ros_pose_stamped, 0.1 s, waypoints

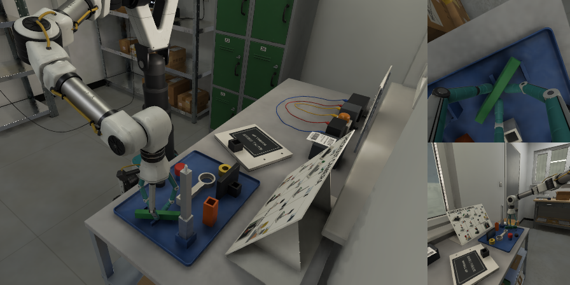R 545 -463 778, 0 0 -100, -63 77 0, 21, tips 0 -18 199, 14 9 199, -14 9 199. Base. Camera 995 -804 1407, -50 65 -56, 77 64 6
pose: {position: {x: 0.5452, y: -0.4631, z: 0.7777}, orientation: {x: -0.335, y: 0.942, z: 0.000, w: 0.001}}
gripper: {position: 0.0208}
thumb: {thumb_x: 0.0000, thumb_y: -0.0181, thumb_z: 0.1993}
index: {index_x: 0.0138, index_y: 0.0086, index_z: 0.1990}
middle: {middle_x: -0.0135, middle_y: 0.0086, middle_z: 0.1990}
base: {forward: 0.0000, left: 0.0000, turn_left: 0.000}

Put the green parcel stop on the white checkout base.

pose: {position: {x: 0.5451, y: -0.4629, z: 0.7770}, orientation: {x: -0.331, y: 0.944, z: 0.000, w: -0.002}}
gripper: {position: 0.0024}
thumb: {thumb_x: 0.0000, thumb_y: -0.0116, thumb_z: 0.1978}
index: {index_x: 0.0087, index_y: 0.0041, index_z: 0.1975}
middle: {middle_x: -0.0085, middle_y: 0.0040, middle_z: 0.1975}
base: {forward: 0.0000, left: 0.0004, turn_left: 0.000}
